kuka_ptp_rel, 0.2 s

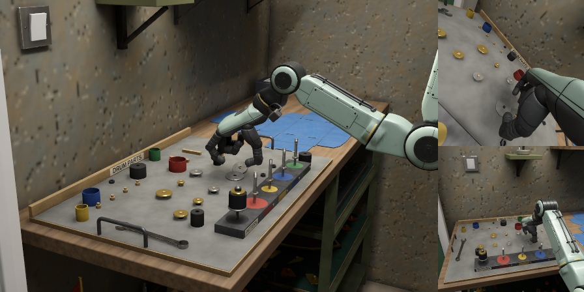R joints -11 1 114 1 -77 -12, 561 104 48, 4 -11 -99, 94 35 0, 31, tips 22 21 131, 21 91 133, 8 52 90, -14 48 79. Torso joints 711. Base. Camera -164 1154 514, 57 -76 -31, -80 -60 1

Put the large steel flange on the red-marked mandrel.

PTP_REL {A1 -0.04, A2 0.01, A3 -0.07, A4 -0.18, A5 0.01, A6 0.32}
GRIP(31.6)
